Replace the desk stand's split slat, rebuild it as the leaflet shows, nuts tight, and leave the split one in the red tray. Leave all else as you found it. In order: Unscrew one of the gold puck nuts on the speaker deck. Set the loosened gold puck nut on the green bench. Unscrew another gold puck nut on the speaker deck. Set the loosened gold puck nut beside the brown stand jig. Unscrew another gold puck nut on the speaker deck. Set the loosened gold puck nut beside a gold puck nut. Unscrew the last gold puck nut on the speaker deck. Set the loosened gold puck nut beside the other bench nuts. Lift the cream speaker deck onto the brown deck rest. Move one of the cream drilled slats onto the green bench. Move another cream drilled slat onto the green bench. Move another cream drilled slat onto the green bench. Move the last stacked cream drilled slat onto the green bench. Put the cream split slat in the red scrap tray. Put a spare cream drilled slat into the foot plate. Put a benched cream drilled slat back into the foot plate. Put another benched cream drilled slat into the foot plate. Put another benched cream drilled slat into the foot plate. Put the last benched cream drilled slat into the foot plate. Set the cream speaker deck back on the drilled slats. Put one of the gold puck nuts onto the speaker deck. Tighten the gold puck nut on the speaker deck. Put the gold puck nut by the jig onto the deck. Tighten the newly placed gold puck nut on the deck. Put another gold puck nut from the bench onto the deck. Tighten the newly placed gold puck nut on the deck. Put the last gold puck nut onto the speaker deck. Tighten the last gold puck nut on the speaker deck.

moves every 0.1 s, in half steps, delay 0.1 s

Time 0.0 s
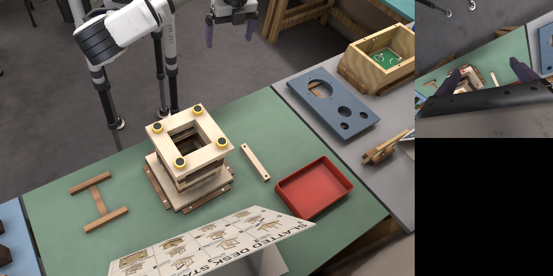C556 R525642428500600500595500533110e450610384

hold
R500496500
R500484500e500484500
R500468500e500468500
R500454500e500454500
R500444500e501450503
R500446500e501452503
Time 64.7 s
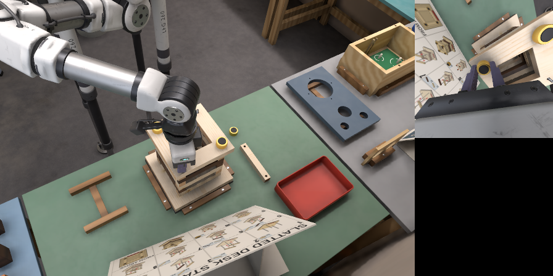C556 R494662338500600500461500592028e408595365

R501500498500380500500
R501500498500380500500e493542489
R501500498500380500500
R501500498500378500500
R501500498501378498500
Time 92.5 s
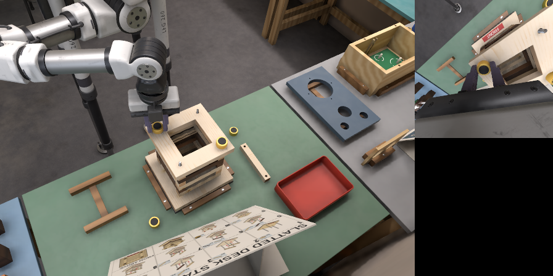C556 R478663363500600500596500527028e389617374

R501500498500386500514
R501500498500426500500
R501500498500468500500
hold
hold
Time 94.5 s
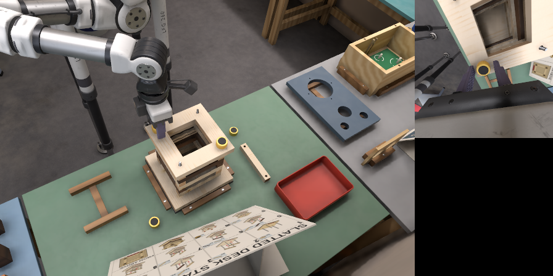C556 R478662363499600500533500405042e390597379

R500500500501620498500e498508499
R500500500500622500500e500502500
R500500500500622500500e503494502
R500500500500620500500e500502500
R500500500500620500500e500500500
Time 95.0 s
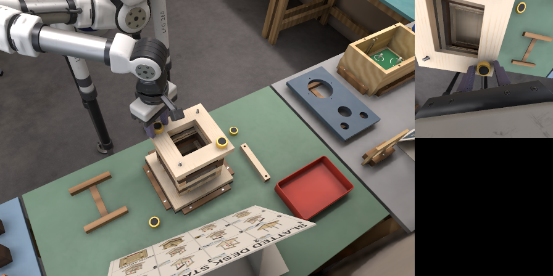C556 R478662363500600500427500431042e390596380

R500500500500620500500e499508497
R500500500500620500500e502490504
R500500500500620500500e501504498
R500500500502622501500e503496499
R500500500502622501500e501502498
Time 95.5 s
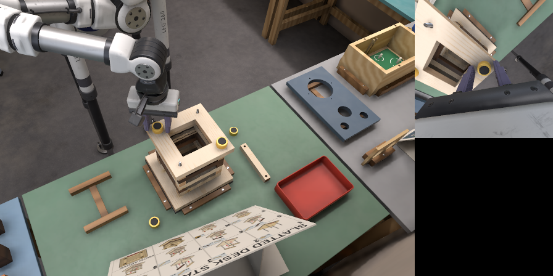C556 R478662363500600500404500528042e390596380

R500500500500620500500e502496501
R499500502499620502500
R500500500500612500500
R500500500500574500500e505472510
R500500500500532500500
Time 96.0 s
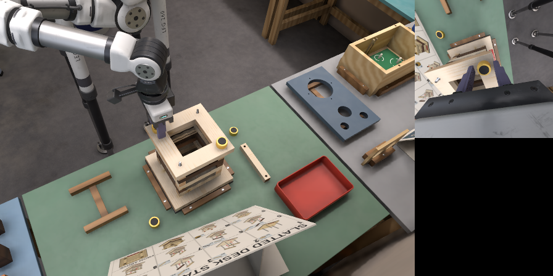C556 R478662363500600500464500593042e391591382

hold
R500500500500500500460
R500500500500500500460
R500500500500500500460
hold
R500500500500498500462
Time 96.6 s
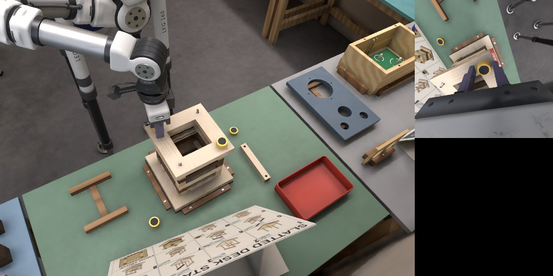C556 R478662363500600500467500595029e391591382

hold
R501500498500500500500
hold
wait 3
R501500498500454500500
R501500498500408500500
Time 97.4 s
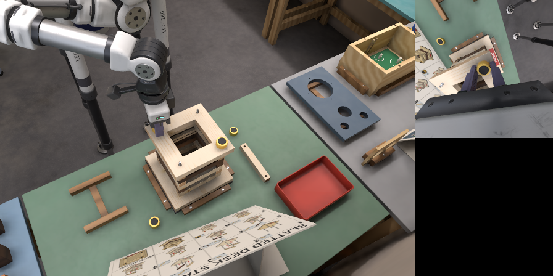C556 R478662363500600500459500591029e390592381

R501498498500380500500
R501498498500378500500e493554481
R501498498500378500500
R501498498500378500500
R501498498500378500500
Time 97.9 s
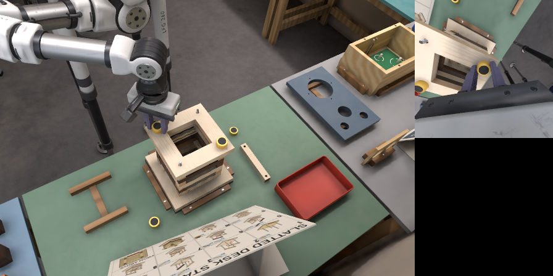C556 R478662363500600500402500522029e389602378

R501498498500378500500
R501498498500378500500
R501498498500378500500
R501498498501378498500
R501498498501378498500
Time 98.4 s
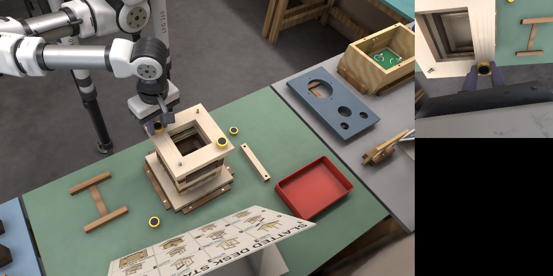C556 R478662363499600500439500421029e389614374

R501498498500378500500e503514495
R501498498500378500500e502508497
R501498498501378498500
R501498498501378498500e498494503
R501498498500378500500
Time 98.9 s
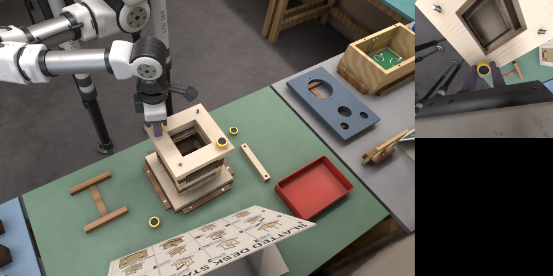C556 R478662363500600500528500404029e389617373

R501498498500378500500e502508497
R501498498500378500500e500496500
R501498498500378500500e499490502
R501498498500378500500
R501498498500380500500e500498500
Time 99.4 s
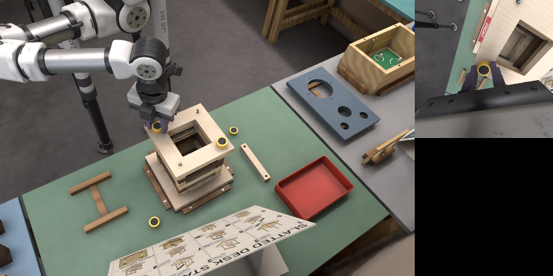C556 R478662363500600500599500486029e389617374

R501498498500380500500e500494500
R501498498500380500500e500494500
R501498498500378500500e499490502
R501498498500386500513
R501498498500426500500
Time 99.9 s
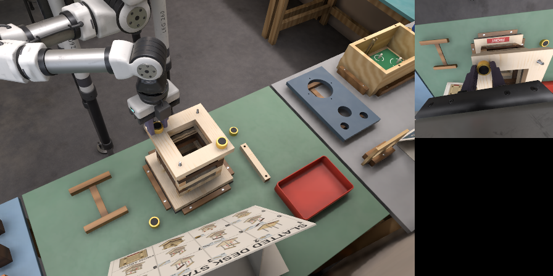C556 R478662363499600500563500577029e389616374

R501498498500468500500
hold
hold
hold
R500500500500508500500
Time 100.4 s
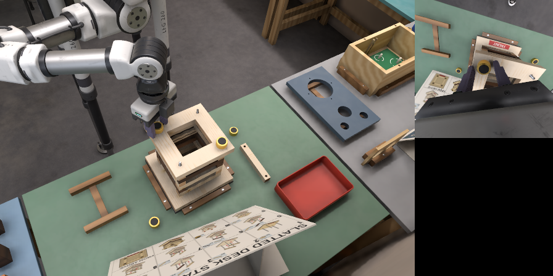C556 R478662363499600500552500586042e390617373

R500500500500546500500
R500502500500590500500
R499500502500616500500
R499500502500620500500e496454514
R500500500500620500500
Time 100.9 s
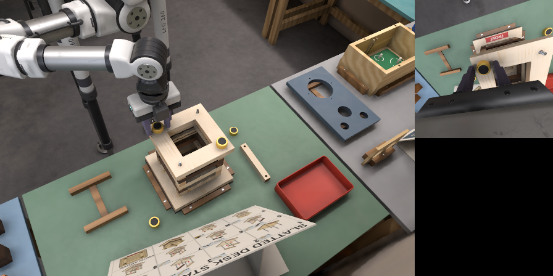C556 R478662363499600500591500541042e389613374

R500500500500620500500
R500500500500622500500
R500500500500622500500
R500500500500620500500
R500498500498620499500
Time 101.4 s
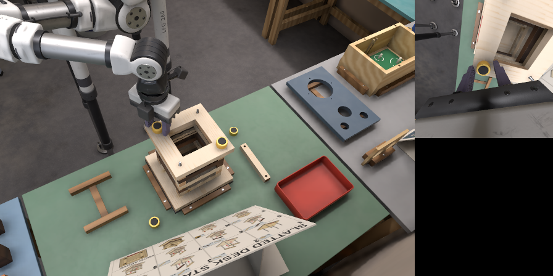C556 R478662363499600500575501434042e390599378

R500500500498620499500e498480511
R500500500500620500500e500490504
R500500500500620500500e498512496
R500500500500620500500
R500500500500620500500e498504499
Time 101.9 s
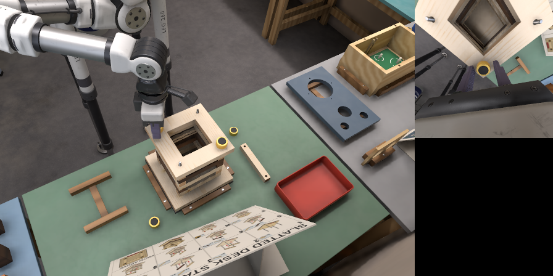C556 R478662363500600500492500400042e390596380

R500500500500622500500e500498500
R500500500500622500500e498510496
R500500500500620500500e500502500
R500500500500620500500e501494503
R500500500500620500500e502498501
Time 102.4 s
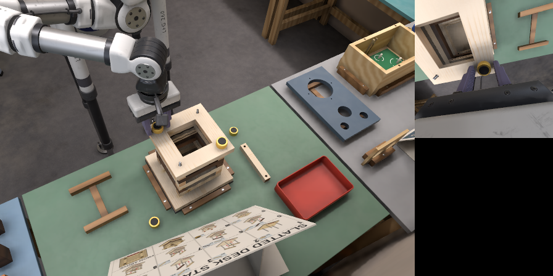C556 R478662363500600500406500466042e390596380

R500500500500622500500e500500500
R500500500500620500500e499510497
R500500500500620500500e503492502
R500500500500620500500e501502498
R500500500500622500500e501492503
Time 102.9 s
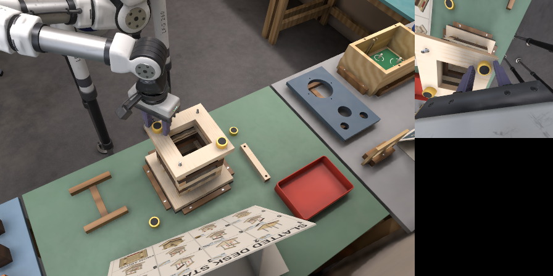C556 R478662363500600500417500556042e390596380

R500500500500614500500
R500500500502574501500
R500500500502532501500
R500500500
R500500500500500500460
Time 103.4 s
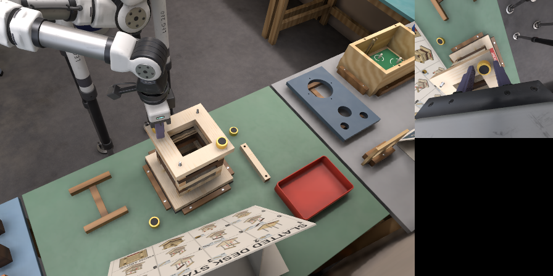C556 R478662363500600500468500595042e390592381

R500500500498498499460
R500500500500498500460
R500500500500500500462
hold
hold
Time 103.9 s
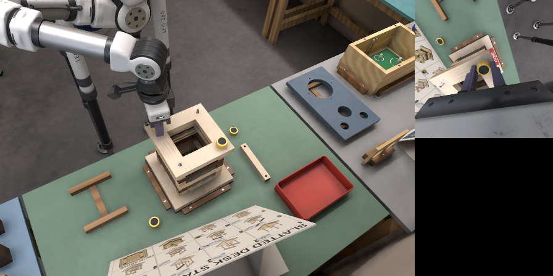C556 R478662363500600500467500595029e390592381

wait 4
R501498498500454500500
R501498498500406500500e494544482
R501498498500380500500
R501498498500380500500
R501498498498380499500
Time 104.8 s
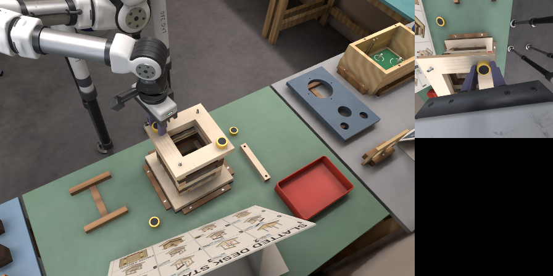C556 R478662363500600500426500567029e389599379

R501498498498378499500
R501498498500378500500
R501498498500378500500e498552485
R502498497501378498500
R502498497501378498500
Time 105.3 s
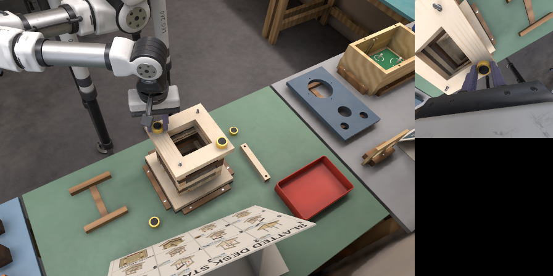C556 R478662364499600500404499471029e389610375

R502498497499378497500
R502498497499378497500e498514499
R502498497499378497500e498496503
R501498498501378498500
R501498498501378498500e499498502
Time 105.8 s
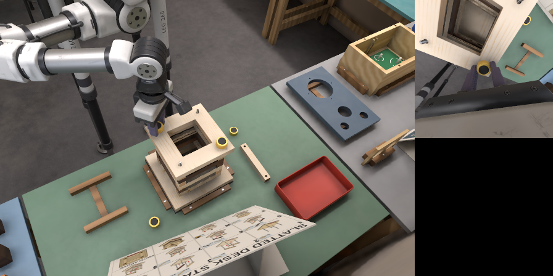C556 R478662363499600500487500401029e389616374

R503498499501378498500e500500500
R503498499501380498500
R503498499501380498500e499496502
R501498498500378500500
R501498498500378500500e505508496
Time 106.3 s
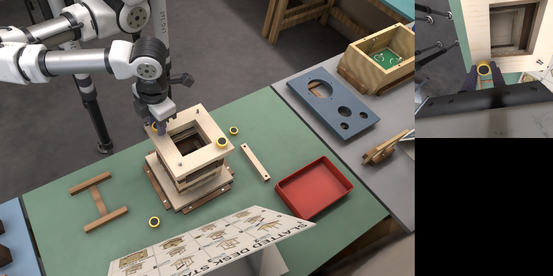C556 R478662363500600500572500430029e389617374

R501498498500378500500e500498500
R501498498500380500500e499490502
R501498498500380500500e500498500
R500498500500378500500e499494502
R500498500500378500500
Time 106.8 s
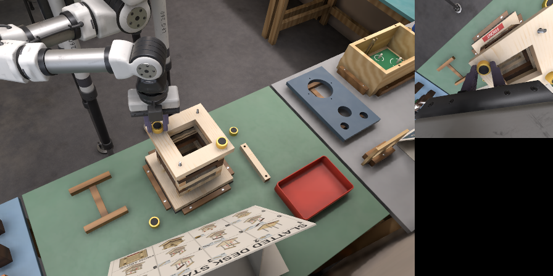C556 R478662363500600500596500527029e389617374

R500498500500388500513e502512497
R500498500500426500500
R500498500500468500500
hold
R500500500
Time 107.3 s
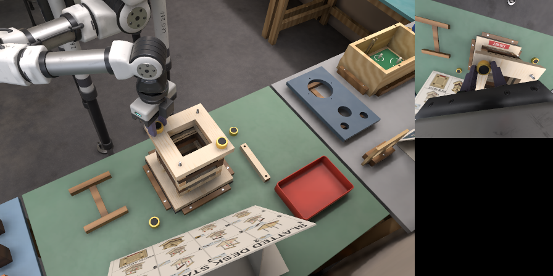C556 R478662363500600500552500585039e390619373

hold
R500500500500508500500
R500500500500546500500
R500500500500590500500
R500500500500614500500
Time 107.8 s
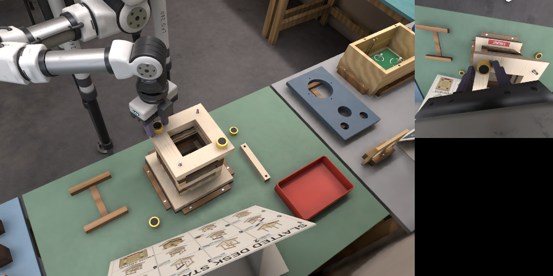C556 R478662363500600500567500574042e390617373

R500500500500620500500
R500500500500620500500
R500500500501622498500
R500500500501620498500
R500500500500620500500
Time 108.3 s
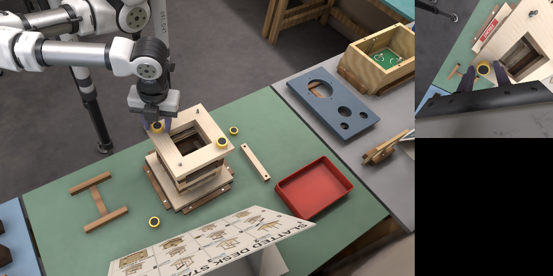C556 R478662363500600500595500470042e389606377

R500500500500620500500
R500500500500622500500
R500500500500620500500
R500500500500620500500e501482505
R500500500500620500500
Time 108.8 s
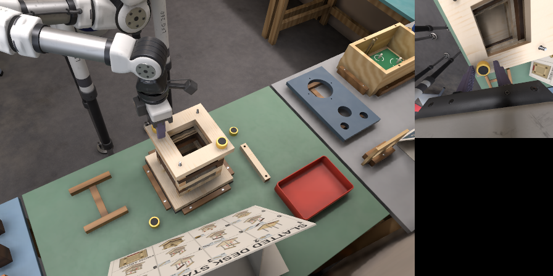C556 R478662363500600500523500403042e390596380

R500500500500620500500e498506499
R500500500500620500500e499498502
R502500501500622500500e496516495
R500500500500622500500e499496502
R500500500500620500500e500502500
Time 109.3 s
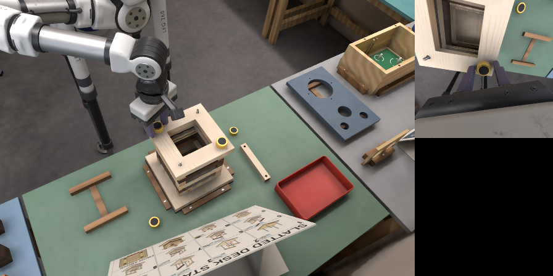C556 R479662363500600500427500431042e390597380

R498498499500620500500e501496503
R500500500500620500500e499508497
R500500500500622500500e501502498
R502500501500620500500e502494501
R500500500500620500500e502498501
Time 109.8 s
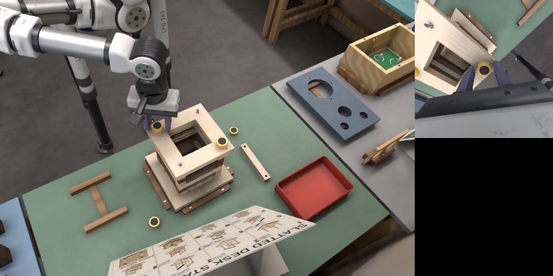C556 R478662363500600500402500518042e389597380

R499500502502620501500e502490504
R500500500502622501500e501502498
R500500500500614500500e502496501
R500500500500574500500
R500500500500532500500
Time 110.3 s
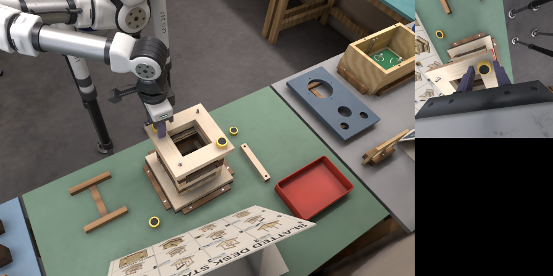C556 R478662363500600500462500592042e390596380

R500500500
R500500500500500500460
R498500499500498500460
R500500500500498500460
R500500500500500500462
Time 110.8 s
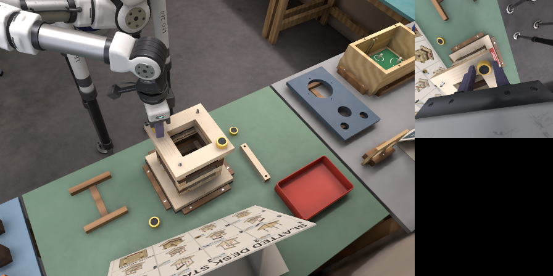C556 R478662363500600500467500594031e390595380

hold
hold
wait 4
R501500498500454500500
R501500498500406500500
R501500498500380500500e495552481
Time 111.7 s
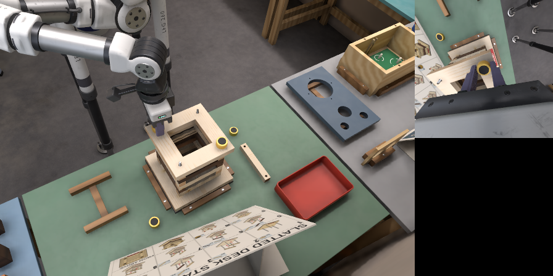C556 R478662363500600500441500581029e389598379

R501500498498380499500
R501500498498380499500
R501500498498378499500
R501500498498378499500
R501500498498378499500e501548487
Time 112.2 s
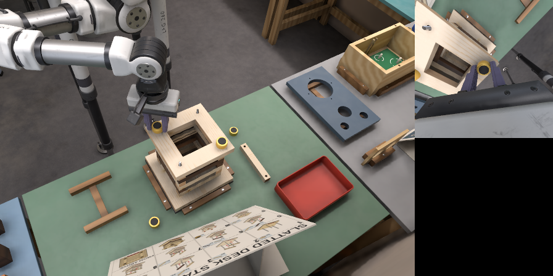C556 R478662363499600500400499501029e389607376

R501500498500378500500
R501500498501378498500
R501500498501378498500e499518497
R501500498501378498500e499500502
R501500498501380498500
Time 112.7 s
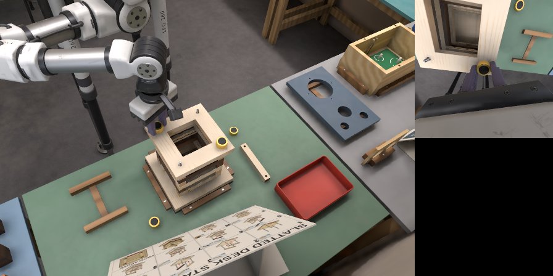C556 R478662363499600500449500414029e389616374

R501500498501380498500e499498502
R501500498501378498500e499498502
R501500498501378498500
R501500498500380500500e500500500
R501500498500380500500e500498500
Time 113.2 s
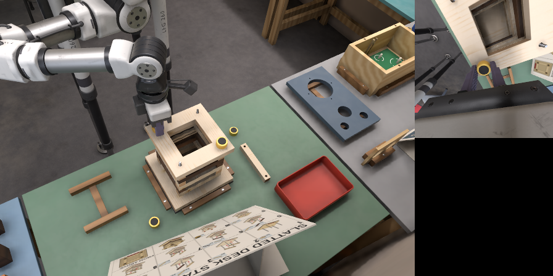C556 R478662363500600500548500412029e389616374

R501500498500378500500e500498500
R501500498500378500500e499494502
R501500498500380500500
R501500498500380500500e501506498
R501500498500378500500e500498500
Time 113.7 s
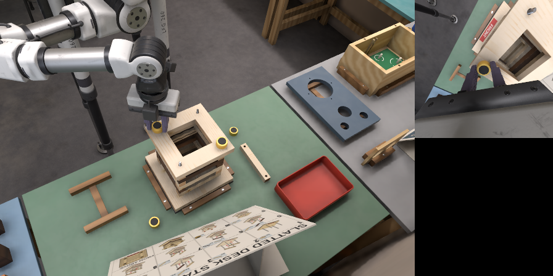C556 R478662363500600500600500496029e389616374

R501500498500378500500
R501500498500380500500e503518495
R501500498500388500513
R501500498500426500500
R501500498500468500500
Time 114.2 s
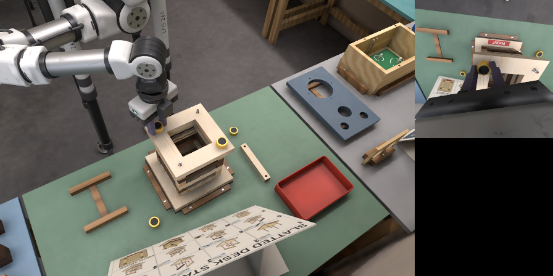C556 R478662363500600500557500582029e390619373

hold
hold
hold
R500500500500508500500
R500500500500546500500
